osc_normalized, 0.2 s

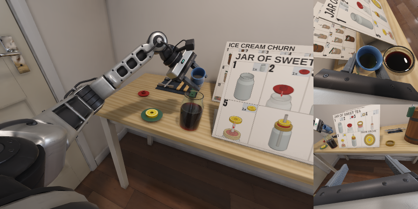R 291 -357 173, 79 47 -39, 52 -85 3, 110. L 567 206 160, 45 -64 -62, -79 4 -61, 49. Base. Head 38 33. Camera 110 55 351, 66 52 -54, 62 -79 0

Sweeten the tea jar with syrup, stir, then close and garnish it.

[0.000, 0.000, 0.000, 0.000, 0.000, 0.000, -1.00, -0.026, -0.042, 0.005, 0.149, -0.209, -0.208, 0.23, 0.000, 0.000, 0.000, 0.000, 0.000]
